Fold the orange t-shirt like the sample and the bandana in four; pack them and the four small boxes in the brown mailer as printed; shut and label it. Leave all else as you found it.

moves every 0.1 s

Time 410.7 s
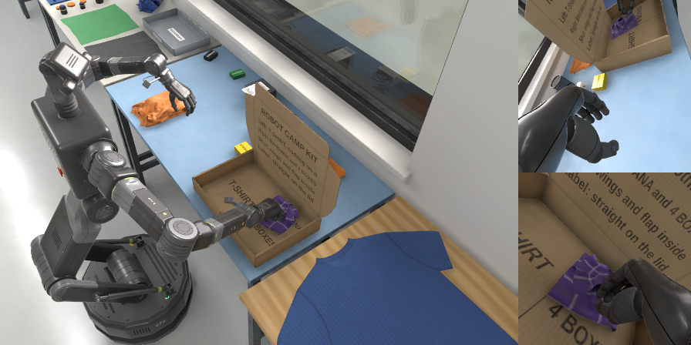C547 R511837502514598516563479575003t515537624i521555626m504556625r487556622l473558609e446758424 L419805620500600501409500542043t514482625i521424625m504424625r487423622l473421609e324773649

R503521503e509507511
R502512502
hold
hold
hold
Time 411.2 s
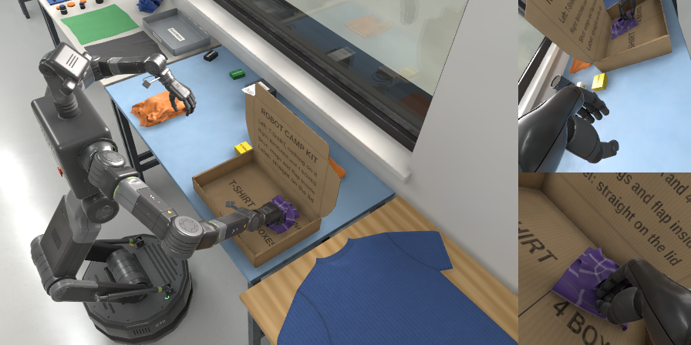C547 R512843503514598516563479575001t515539624i521555626m504555625r487556622l473558609e448760427 L419805620500600501409500542043t514482625i521424625m504424625r487423622l473421609e324773649

R500501501499500501500t500496501i500503500m500503500r500503500l500503500
R501501502498500502500
R502501503497500503500t500492501i500505500m500505500r500505500l500505500
R502501503497500503500t500494501i500502500m500502500r500502500l500501500
R502501503497500502500t500491500i500505500m500505500r500505500l500504500
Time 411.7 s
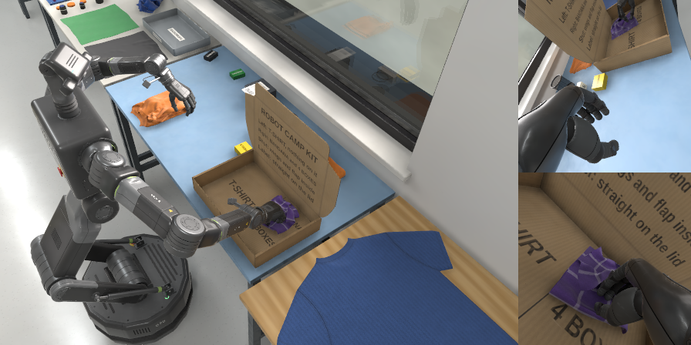C547 R513843504511599513564483575010t515534625i521560626m504560625r487561622l473563609e450760429 L419805620500600501409500542043t514482625i521424625m504424625r487423622l473421609e324773649

R501501502497500502500t500494500i500502500m500502500r500501500l500501500
R501501502497500502500t500490500i500506500m500505500r500505500l500506500
R501501502498500502500t500492500i500502500m500502500r500502500l500503500
R501501502498500502500t500488500i500506500m500506500r500506500l500506500
R501501502t500491500i500503500m500503500r500503500l500503500
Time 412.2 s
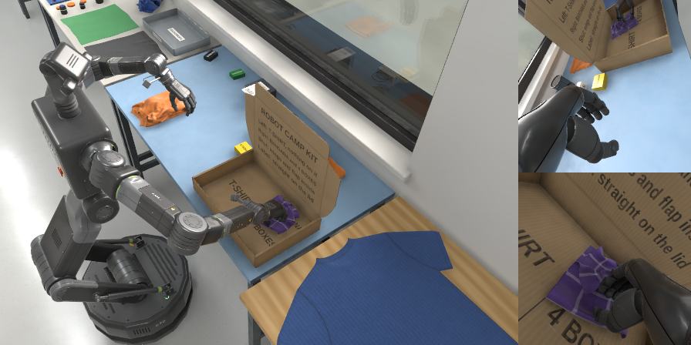C547 R514843505508599509564488576023t515527623i521565626m504565625r487566622l472568609e451760431 L419805620500600501409500542043t514482625i521424625m504424625r487423622l473421609e324773649

R501501502499500501500t500488500i500506499m500506500r500506500l500505500
R501501502499500501500i500504500l500504500
R500501501498500501500t500489501i500505500m500506500r500505500l500505500
R500501501t500490501i500505500m500505500r500505500l500505500
R501501501499500501500t501490501i500505500m500505500r500505500l500505500
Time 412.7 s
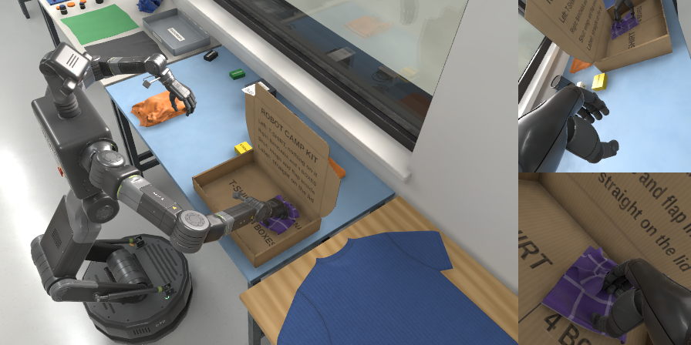C547 R515843507506600507565491576041t515517624i521573625m504573625r487573622l472575610e453760432 L419805620500600501409500542043t514482625i521424625m504424625r487423622l473421609e324773649

R501501501t501490500i500504500m500504500r500504500l500504500
R500501501499500501500t500490500i500504500m500504500r500504500l500504500
R500501502t500491500i500504500m500504500r500504500l500504500
R500501502t500492500i500504500m500505500r500504500l500504500
R500501501t501492500i500504500m500506500r500504500l500504500
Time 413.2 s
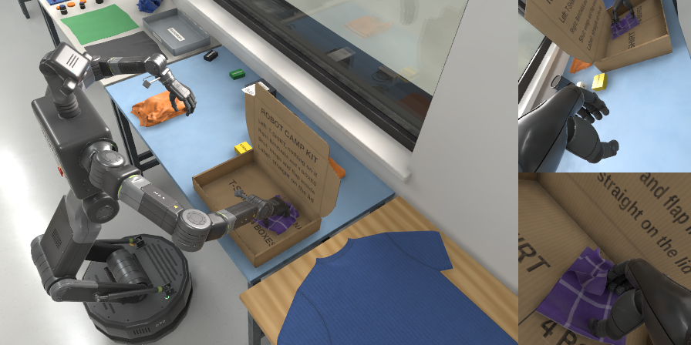C547 R516843508505600506565493576055t515509624i521580625m504579625r487580622l472582610e454761434 L419805620500600501409500542043t514482625i521424625m504424625r487423622l473421609e324773649

R500501501499500501500t501493500i500504500m501507500r500504500l500504500
R501501501t501492500i500504500m501508500r500505500l500504500
R501501502t501493500i500504500m500508501r500504500l500503500
R500501502t501493500i500505500m500508501r500505500l500504499
R500501501t500494500i500504500m500504500r500504500
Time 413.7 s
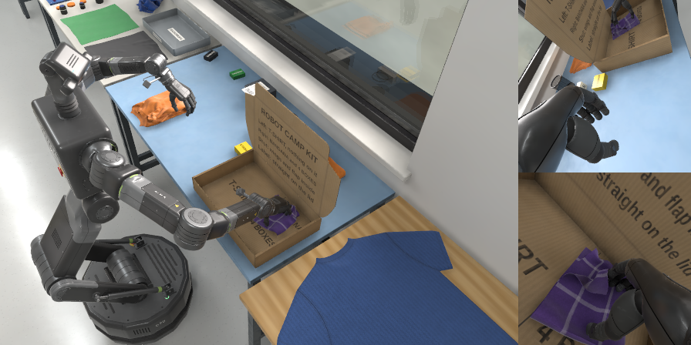C547 R517843509504600505565494576071t515502624i521586625m504590626r487586622l472589609e454761435 L419805620500600501409500542043t514482625i521424625m504424625r487423622l473421609e324773649

R500501501499499500500t501493500i500505500m500502500r500505500l500504498
R500501501r500504500
R501500502t500494499i500505500m500503500r500505500l501503499
Rl501501500
R500500502t500494499i500505500m500505500r500505500l501502499
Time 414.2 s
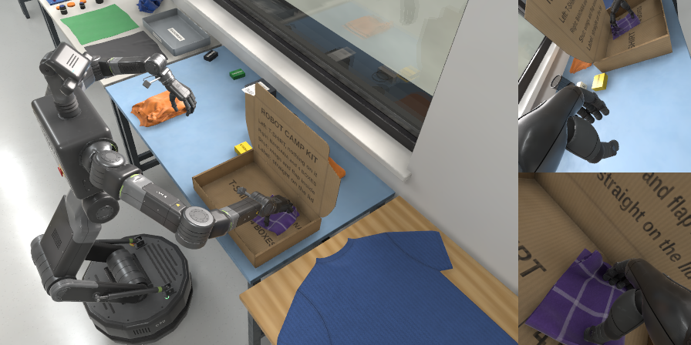C547 R518843510504600504564495576082t516495624i521593625m504593625r487593622l473594607e455762437 L419805620500600501409500542043t514482625i521424625m504424625r487423622l473421609e324773649

R501500502500500501500t500496500i500503500l500504499
R501500502i500503500m500503500r500503500l499505498
R501499502t500497500i500503500m500503500r500503500l499504498
R500499502t499496499i500504500m500504500r500504500l500503498
R501499502i500504500m500504500r500505500l500504498
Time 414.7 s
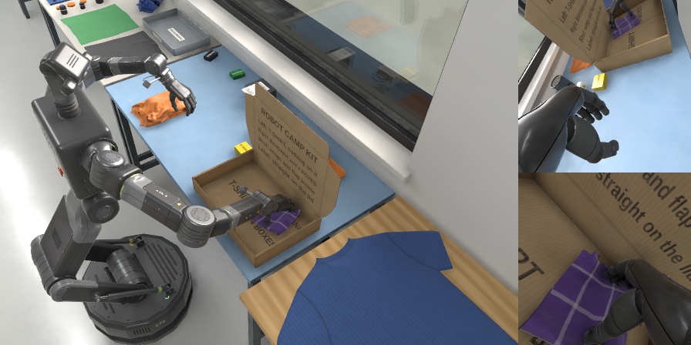C547 R519843511503600503564496576093t515491624i521599625m504599626r487598622l473597606e456762438 L419805620500600501409500542043t514482625i521424625m504424625r487423622l473421609e324773649

R501500502t500497499i500503500m500504500r500506499
R501500502t500496499i500503500m500504500r500507499l499505497
R501499502t500498499m500502500
R501499502499501500500t501498499i500503499m500504500r500506500l500504498
R501499502r500502500
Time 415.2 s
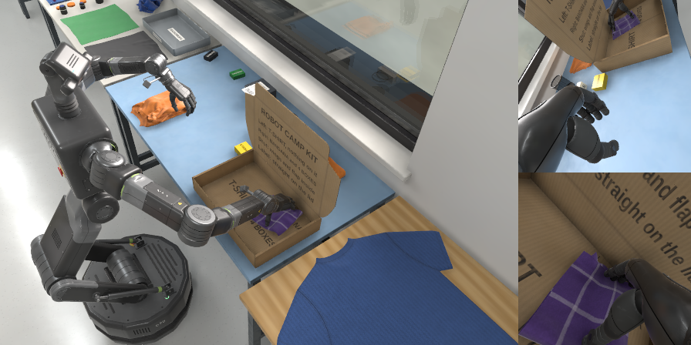C547 R520843512503600503565496576096t515487622i521602625m504604626r487608621l473601604e457762439 L419805620500600501409500542043t514482625i521424625m504424625r487423622l473421609e324773649

R500499502500500500500t501500500r500499500
Rt500501501
hold
Rt500502501
Rt500502501
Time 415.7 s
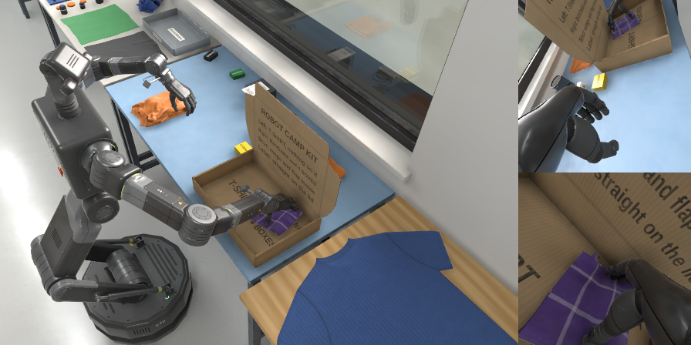C547 R520843512502600503565496576096t515487623i521606624m504606626r488607621l472604602e457763440 L419805620500600501409500542043t514482625i521424625m504424625r487423622l473421609e324773649

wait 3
R499499500499500500500
R500499500499500501500
R501500498499502501500
R503499496500504500500t499501500
R503499495500505500500
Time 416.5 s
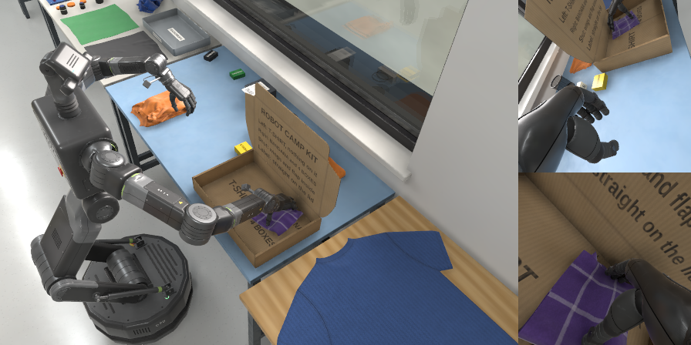C547 R521844512502600502567498574096t515488623i521606624m504606625r488607621l472604602e457763440 L419805620500600501409500542043t514482625i521424625m504424625r487423622l473421609e324773649

R504499494500506500500
R504499495500506500500t500499500
R504499495500505500500
R505499496500505500500m499500500
R505499496499505500500
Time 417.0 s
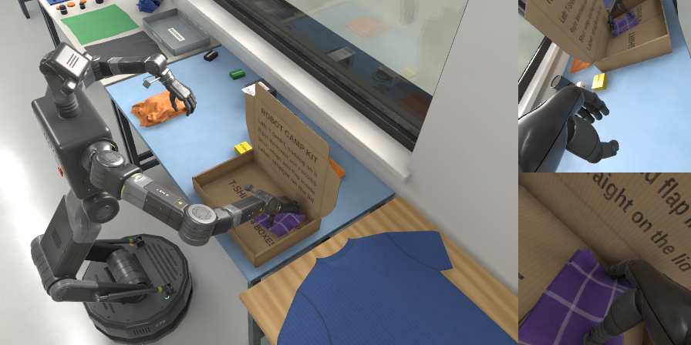C547 R523844509502600502574498567096t515488623i521606624m504606625r488607621l472604602e457762440 L419805620500600501409500542043t514482625i521424625m504424625r487423622l473421609e324773649

R505499496499505500500
R505499496500505499500
R505499496500505499500
R505499497500505500500m500500499
R503499498
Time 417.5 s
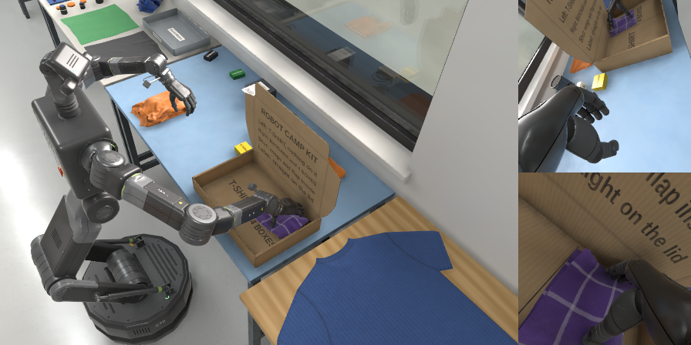C547 R527844507502600501580498560096t515487623i521606624m504606625r488607621l472604602e457763441 L419805620500600501409500542043t514482625i521424625m504424625r487423622l473421609e324773649

R501499499500501500500
hold
Rm500500501
Rt500501500
hold
hold
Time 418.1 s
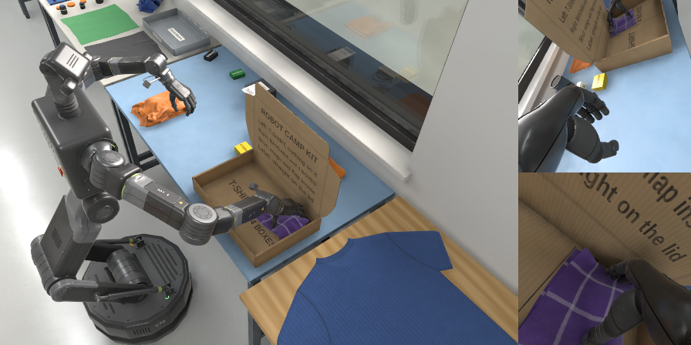C547 R527844507502600501581498559096t515488623i521606624m504606625r488607621l472604602e457763441 L419805620500600501409500542043t514482625i521424625m504424625r487423622l473421609e324773649

R499493500t500501500i500499500m500499500l499500500
R498485500500500499500t500503501i500497501m500496500r500497500l500498501
R497477499501500498500
R494471498502499498500t500505501i500495501m500498500r500497500l500498501
R490467496i500497501r500495500l500498501
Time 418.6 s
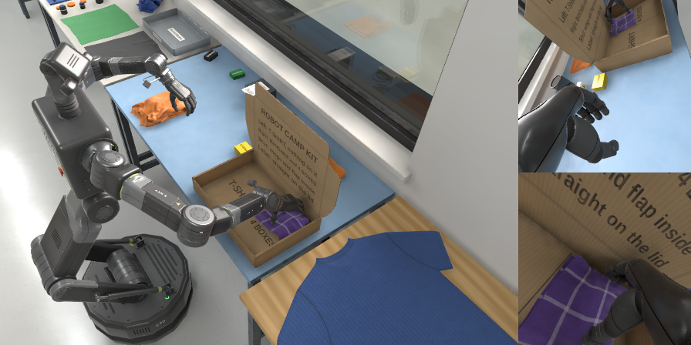C547 R526835506504600503580495559096t516491624i521602625m504603625r488603621l473600605e455760437 L419805620500600500409500542043t514482625i521424625m504424625r487423622l473421609e324773649

R485465496501498499500t500509502i500497501m500499500r500494500l499498501
R481465496501498499500t499503500i500499500m500498500r500497500l499498501
R478467496501498499500t499505500i500497500m500493500r500494500l500497501
R477468497501498499500i500498499m500495500
R476471498501497499500t500504500i500495499m500495500r500494500l500498501
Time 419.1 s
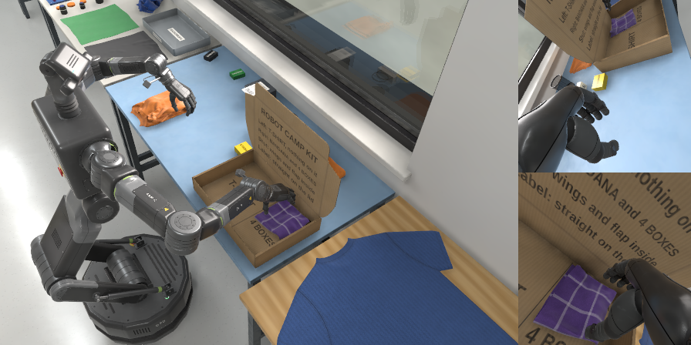C547 R517818504506600504578492562082t515500625i521597626m504597625r488595621l473592608e448754426 L419805620500600500409500542043t514482625i521424625m504424625r487423622l473421609e324773649

R474472501501496499500t500504500i500497500m500495500r500496500
R473474503501495500500t500504500i500496500m500495500r500496500l499500500
R473477504501495500500t500504500i500495500m500495500
R475480504500496500500t500503500i500496500m500495500r500497500l500498501
R479485504500497500500i500496500m500496500
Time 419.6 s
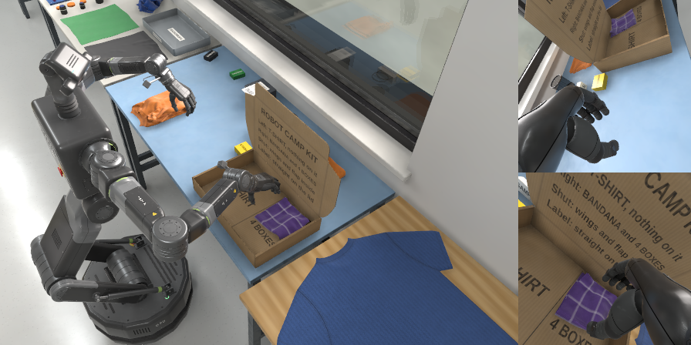C547 R503805505507600506573490568070t515505625i521590625m504590625r488589621l472591609e441750419 L419805620500600501409500542043t514482625i521424625m504424625r487423622l473421609e324773649

R484490504t500506500m500498500
R491495502500499500500t500501500i500499500m500499500
R497498501t500504500i500498500m500498500
Rt500498500i500499500m500499500
hold
hold
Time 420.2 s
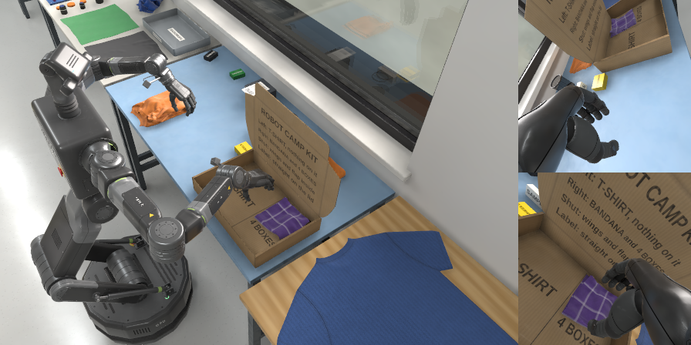C547 R499803506507599507572490569065t515507625i521587626m504587625r488588621l473589609e440749418 L419805620500600501409500542043t514482625i521424625m504424625r487423622l473421609e324773649

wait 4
B500502500
B500509500
R499499502 B500519500
B500529500
B500538500
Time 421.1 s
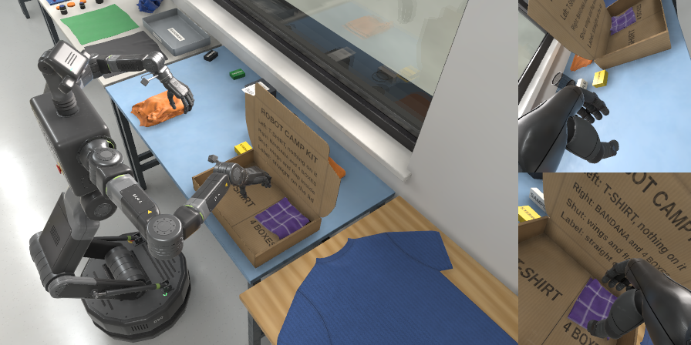C547 R495803512507599507572490569065t515507625i521587626m504587625r488588621l473589609e436749424 L415805625500600501409499542043t514482625i521424625m504424625r487423622l473421609e320773655

B500546500
B500552500
B500558500
B500562500
B500566500
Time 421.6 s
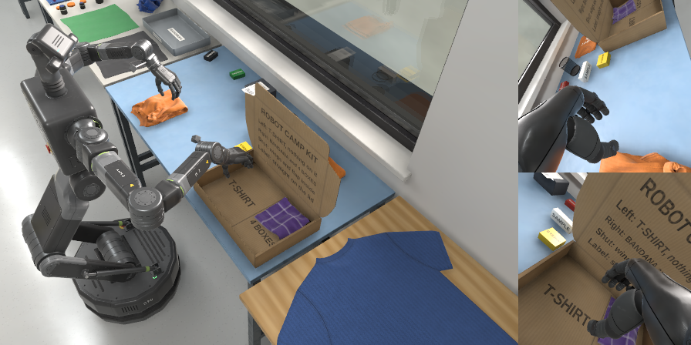C547 R478803536507599507572490569065t515507625i521587626m504587625r488588621l473589609e419749448 L398805650500600501409500542043t514482625i521424625m504424625r487423622l473421609e303773679

B500566500
B500566500
B500564501
B500560500
B500555500
